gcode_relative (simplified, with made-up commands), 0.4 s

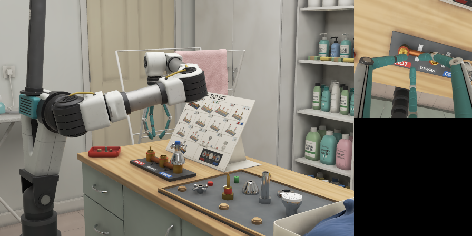R 497 6 1002, 0 0 -100, -31 -95 0, 28, tips 0 -20 200, 17 10 200, -18 10 200. Base. Camera -575 -1607 1430, 58 79 -18, 81 -59 -1

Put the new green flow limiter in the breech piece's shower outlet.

G91 G1 X21.8 Y-101.6 Z12.4 A-0.1 B0.1 C-1.4 S28.0
